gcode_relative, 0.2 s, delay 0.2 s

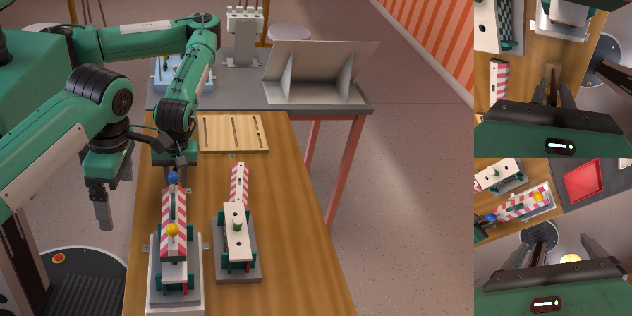R 392 -275 357, 0 0 -100, 0 -100 0, 110. L 433 15 133, 0 0 -100, -98 -18 0, 29. Base. Camera 604 -783 890, -2 77 -63, 99 8 7

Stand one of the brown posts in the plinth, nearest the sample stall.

T2 G91 G1 X0.0 Y0.0 Z0.0 A0.0 B0.0 C0.0 S0.0
